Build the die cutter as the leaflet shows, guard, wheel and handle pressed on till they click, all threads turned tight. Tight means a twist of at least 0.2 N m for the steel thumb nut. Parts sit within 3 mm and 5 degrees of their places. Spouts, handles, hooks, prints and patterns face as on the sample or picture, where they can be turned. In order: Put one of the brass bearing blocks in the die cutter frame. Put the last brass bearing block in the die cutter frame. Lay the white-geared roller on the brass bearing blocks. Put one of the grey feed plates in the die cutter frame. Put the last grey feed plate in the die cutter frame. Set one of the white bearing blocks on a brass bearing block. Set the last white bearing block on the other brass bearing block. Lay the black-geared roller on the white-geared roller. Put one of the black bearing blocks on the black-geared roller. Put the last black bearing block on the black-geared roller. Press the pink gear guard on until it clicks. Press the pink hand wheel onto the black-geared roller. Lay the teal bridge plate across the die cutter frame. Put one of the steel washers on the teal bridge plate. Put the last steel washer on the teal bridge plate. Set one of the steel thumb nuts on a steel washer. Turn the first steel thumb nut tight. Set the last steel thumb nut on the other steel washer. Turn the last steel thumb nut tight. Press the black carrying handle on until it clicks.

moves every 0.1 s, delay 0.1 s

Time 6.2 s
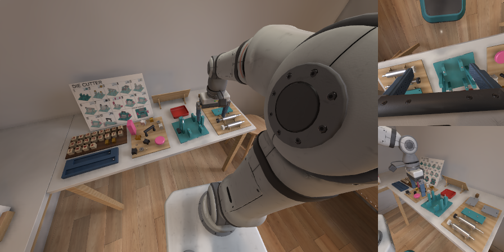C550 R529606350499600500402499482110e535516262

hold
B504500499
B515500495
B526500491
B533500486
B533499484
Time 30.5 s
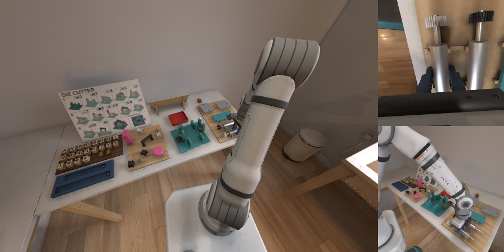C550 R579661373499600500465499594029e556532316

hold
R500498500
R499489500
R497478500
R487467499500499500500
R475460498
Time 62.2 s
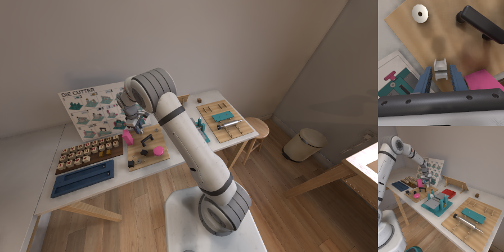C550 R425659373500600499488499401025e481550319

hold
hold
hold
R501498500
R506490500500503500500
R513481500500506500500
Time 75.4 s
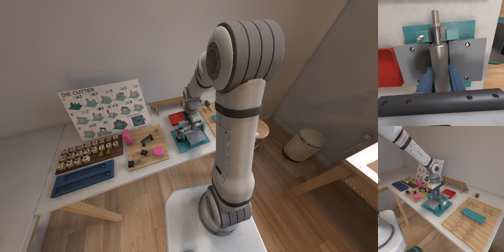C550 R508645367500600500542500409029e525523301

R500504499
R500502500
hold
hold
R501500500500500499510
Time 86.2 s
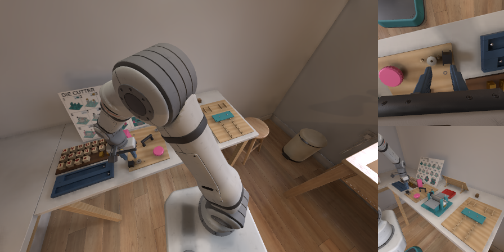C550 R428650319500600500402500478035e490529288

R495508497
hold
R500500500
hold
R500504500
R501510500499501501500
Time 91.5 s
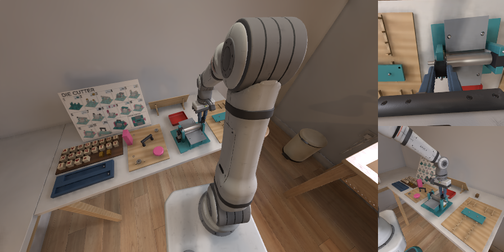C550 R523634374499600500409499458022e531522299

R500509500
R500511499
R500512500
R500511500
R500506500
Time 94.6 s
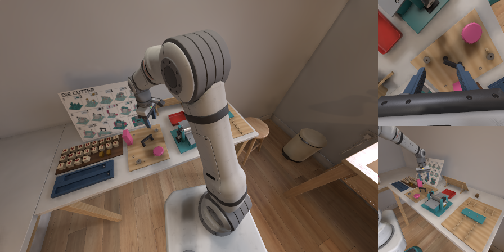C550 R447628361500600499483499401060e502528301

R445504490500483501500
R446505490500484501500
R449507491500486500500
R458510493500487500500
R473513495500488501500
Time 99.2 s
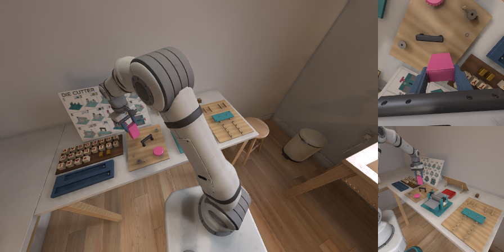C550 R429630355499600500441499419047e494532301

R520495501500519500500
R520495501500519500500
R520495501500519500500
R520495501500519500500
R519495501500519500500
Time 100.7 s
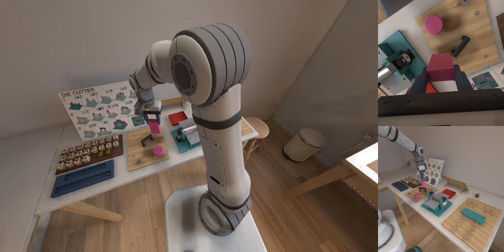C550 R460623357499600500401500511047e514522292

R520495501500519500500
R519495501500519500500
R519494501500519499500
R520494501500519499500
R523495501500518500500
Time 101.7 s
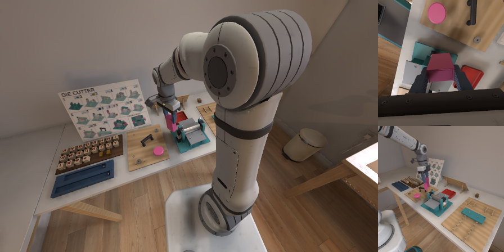C550 R482618358499600499430500572047e524519285

R512501501500518499500
R508502501500518500500
R505505500500515500500
R502507500500511500500
R501505500500506500500
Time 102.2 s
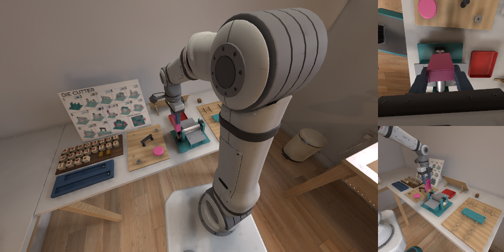C550 R487619358500600499455501589047e525518285

hold
hold
hold
R499505499
R499511497
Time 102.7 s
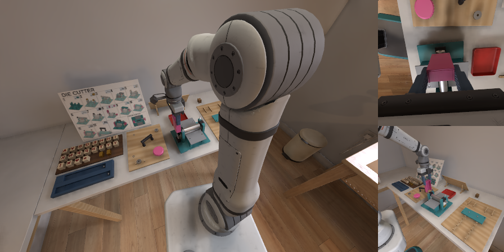C550 R487620358499600499459500591047e525519285

R499519497
R500525499
R500528500
R500528500
R500527499
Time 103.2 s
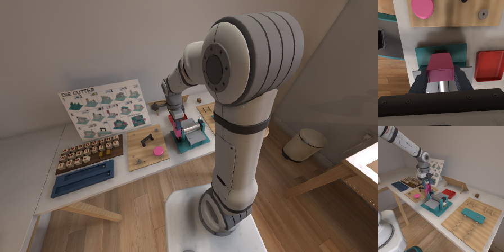C550 R487632357500600499459501591047e522520291

R500525499
R500519500
R500512500
R501509500
R500510500
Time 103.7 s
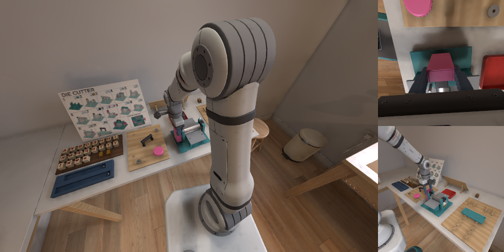C550 R487642358500600499459500591047e519522296

R500512500
R500513500
R500510499
R499510499
hold
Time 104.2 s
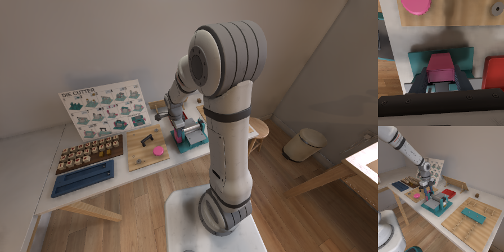C550 R487645358500600500459500591047e518523298

hold
R499504499
R499500499
R499499499
hold
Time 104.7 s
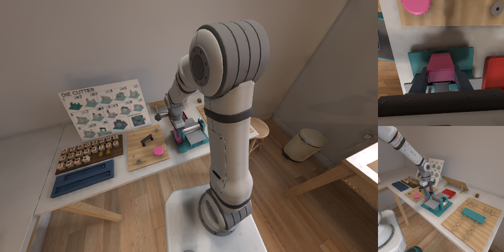C550 R487645358500600500459500591047e519523297

hold
R499498499500500500510
R499498499500500500509
hold
R500500500
R500494500
R500484500
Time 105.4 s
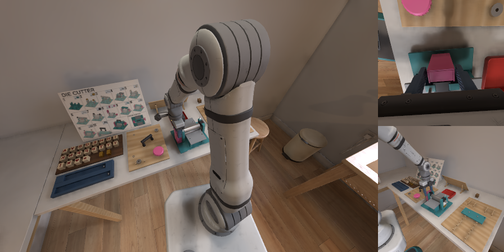C550 R487644357500600500459500591056e519522297

R497474497501500498500
R490468491502500494500
R481478483503500492514
R472498476504500492500
R467514472503500493500
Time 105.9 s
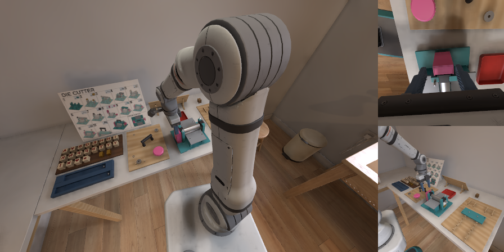C550 R482633353508600503459500591056e519520288

R465521470503500493500
R467524471502500494500
R468525472502500495500
R474524478502500496500
R483522485502500496500
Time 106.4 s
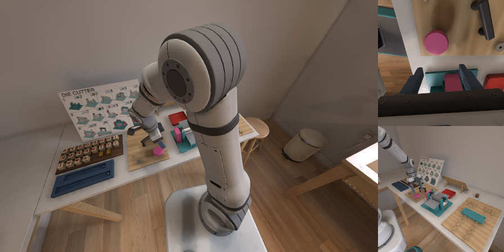C550 R464644337520598508459501591070e504524290

R493516493501500497500
R498508498
R500501499500500500500
hold
hold
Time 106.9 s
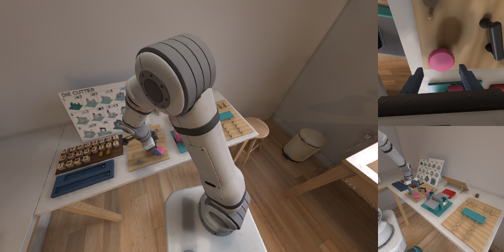C550 R461650335523597510459501591070e500526291

R501508502
R502516503
R502521502
R501520501
R500517500
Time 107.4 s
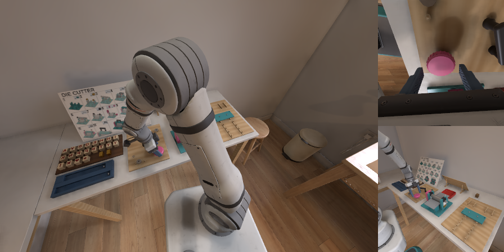C550 R462656335523597510459501591070e496529295

R500513500
hold
hold
R500500500
R500500500500500500460
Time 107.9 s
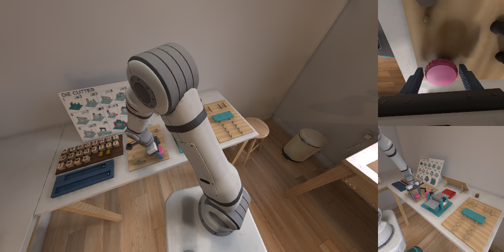C550 R462661335523597510459501591070e494530297

R500500500500500500460
R500499500500500500460
R500500500500500500460
R500500500500500500490
R500500500500500500490
R500494500500500501490
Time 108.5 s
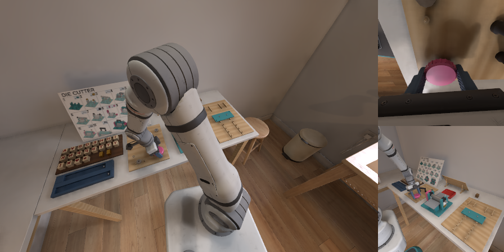C550 R462661335523597510459501591056e494530297

R499483500499500502500
R499469499498500505500
R498458499496500509500
R497450499494500513500
R497445499493500515500
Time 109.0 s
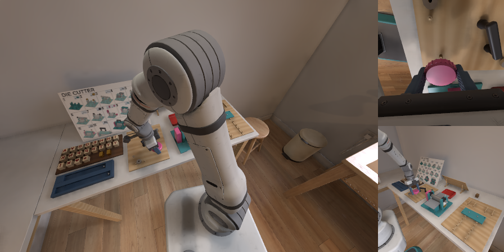C550 R461644335511599505459500591056e507523289

R500447501493500515500
R507452504492500516500
R517463510492500517500
R529476517492501517500
R538489522492500516500
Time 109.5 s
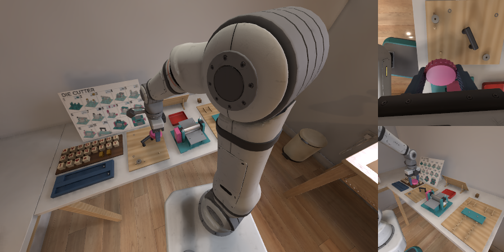C550 R469621340477597489459500591056e525517279

R542499525492500515500
R544503526493500515500
R545504526494500515500
R546504526494500515500
R545504527493500514500
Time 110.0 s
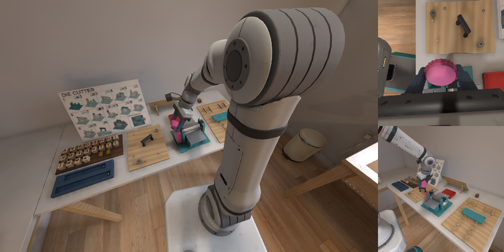C550 R493622354451584478459500591056e531519289

R545504527493499514500
R545503527493499515500
R546503526493500515500
R546503526493500515500
R545503527493500515500
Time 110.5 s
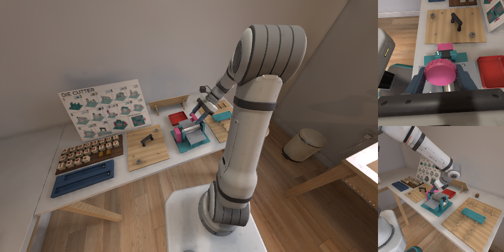C550 R517624368430565469459500591056e543528312

R545504527493500515500
R541511524492500516500
R533521519492500517500
R522532514492500517500
R512540507493500516500
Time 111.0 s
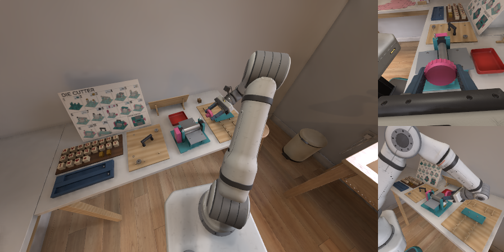C550 R534632378416540462458500591056e560548334

R504539502494500513500
R501531500496500508500
R499519500498500504500
R499508500
hold
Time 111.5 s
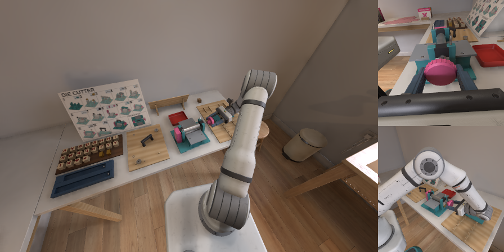C550 R535646379412525460458500591056e565562344

R500499499
hold
hold
R498500501
R495500502500499500500
R493500501
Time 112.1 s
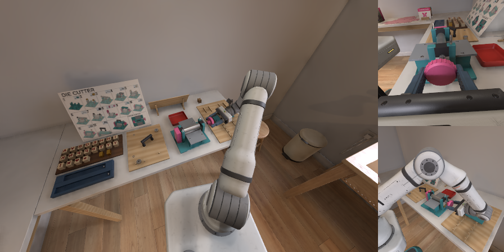C550 R534646379412525460458500591056e564562345

R493499498
R492499496
R490499495
R488500494
R488500494
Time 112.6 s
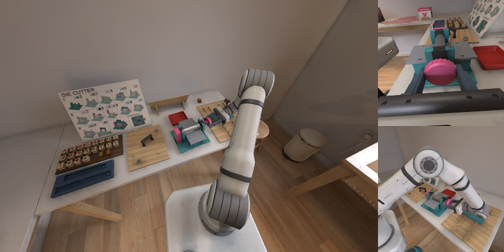C550 R530646378412525459458500591056e562560344

R493500496
R494500497
hold
hold
R499500499
R502499501
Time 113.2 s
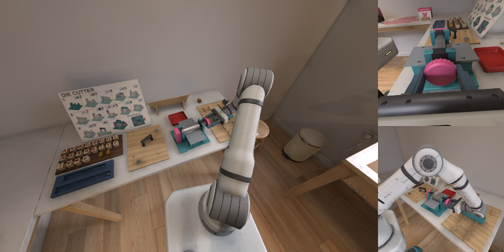C550 R528646377412525459457500591056e561560344

R503499502
hold
hold
R501499500
R501499500500501500510
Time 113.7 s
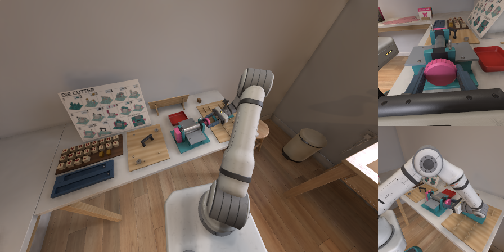C550 R529646378412525459457500590056e562560344

hold
hold
hold
R501500501
R509498504
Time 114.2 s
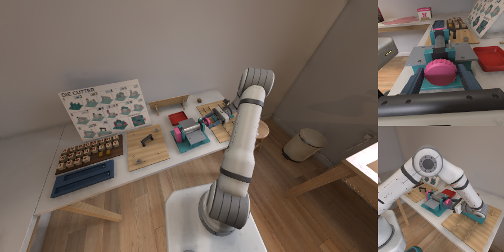C550 R530645378412525459458500591066e562560344

R517495507
R517494507502500497500
R512496506503500493500
R508499505505500489500
R508501506507501485512
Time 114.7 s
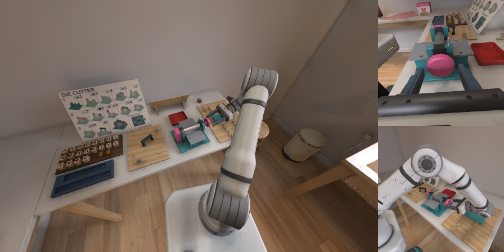C550 R537644381415535461458500591066e564558342

R509502508508501483500
R511502510508501483500
R514504513508501483500
R516504516508501483500
R519504518507501483500
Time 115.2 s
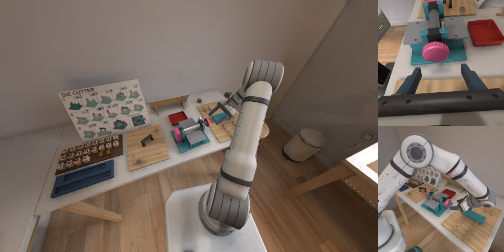C550 R543645387429564469460500592078e561550337

R521504521507501484500
R520503520507501484500
R518503518507501485500
R518504518507501484500
R520504520507501484500
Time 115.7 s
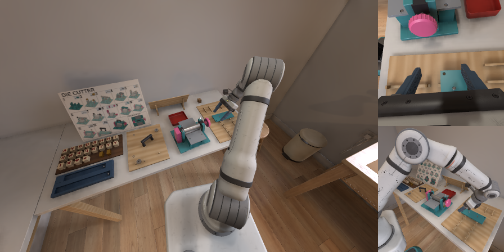C550 R554648398453586481462500593078e558548335

R519504519507501483500
R518504517507501483500
R515505514507501483500
R513505512507501483500
R511505509506501483500
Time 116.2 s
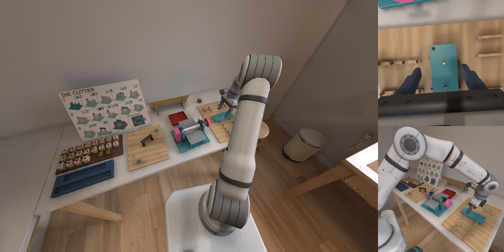C550 R562650406478597491464500593078e554545334

R509504507506501484500
R507506505506500487500
R504506503505500489500
R502504501
hold
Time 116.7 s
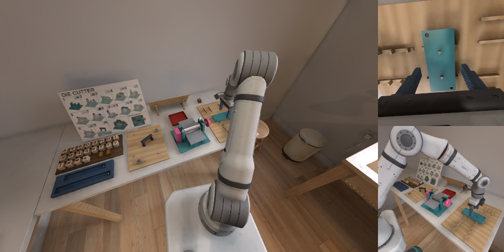C550 R565653408499600500465500594078e550543332

hold
hold
R499507499
R499514499
R500518499
R500515500
